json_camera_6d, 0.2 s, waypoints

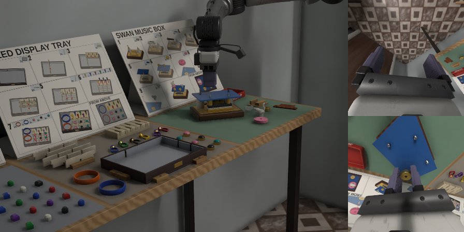R 115 -108 1626, 4 96 29, -16 29 -94, 23. L 705 -198 1423, 3 96 29, -99 -1 14, 94. Base. Camera 479, -3 -96 -29
{"right": {"position": [0.115, -0.108, 1.626], "rotation": [0.986, 0.012, -0.165, -0.161, 0.294, -0.942], "gripper": 0.023}, "left": {"position": [0.705, -0.198, 1.423], "rotation": [-0.137, 0.292, -0.946, -0.990, -0.008, 0.141], "gripper": 0.094}, "base": [0.000, 0.000, 0.000]}

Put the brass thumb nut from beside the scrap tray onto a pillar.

{"right": {"position": [0.114, -0.103, 1.604], "rotation": [0.969, -0.105, 0.226, 0.246, 0.275, -0.929], "gripper": 0.000}, "left": {"position": [0.705, -0.198, 1.423], "rotation": [-0.137, 0.293, -0.946, -0.990, -0.009, 0.141], "gripper": 0.094}, "base": [0.000, 0.000, 0.000]}
